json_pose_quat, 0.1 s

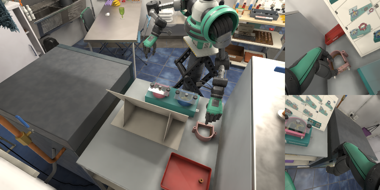R 385 61 191, 0 -1 -100, 87 50 0, 29, tips 15 16 125, 15 77 126, 6 44 74, -10 40 66, -21 39 59. L 169 580 72, 7 14 -99, -48 -86 -15, 17, tips 15 -24 125, 15 -69 126, 7 -43 74, -10 -40 66, -21 -39 59. Base. Camera 598 1020 834, -10 -67 -73, -98 18 -2
{"right": {"position": [0.385, 0.061, 0.191], "rotation": [0.002, 0.500, 0.866, -0.004], "gripper": 0.029, "thumb": [0.015, 0.016, 0.125], "index": [0.015, 0.077, 0.126], "middle": [0.006, 0.044, 0.074], "ring": [-0.010, 0.040, 0.066], "little": [-0.021, 0.039, 0.059]}, "left": {"position": [0.169, 0.580, 0.072], "rotation": [0.075, -0.965, 0.249, -0.016], "gripper": 0.017, "thumb": [0.015, -0.024, 0.125], "index": [0.015, -0.069, 0.126], "middle": [0.007, -0.043, 0.074], "ring": [-0.010, -0.040, 0.066], "little": [-0.021, -0.039, 0.059]}, "base": [0.000, 0.000, 0.000]}

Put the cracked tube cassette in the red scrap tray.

{"right": {"position": [0.386, 0.061, 0.191], "rotation": [0.001, 0.501, 0.866, -0.004], "index": [0.015, 0.077, 0.125], "ring": [-0.010, 0.040, 0.065]}, "left": {"position": [0.169, 0.579, 0.064], "rotation": [0.072, -0.965, 0.253, -0.018], "index": [0.016, -0.069, 0.126], "middle": [0.006, -0.044, 0.073]}}
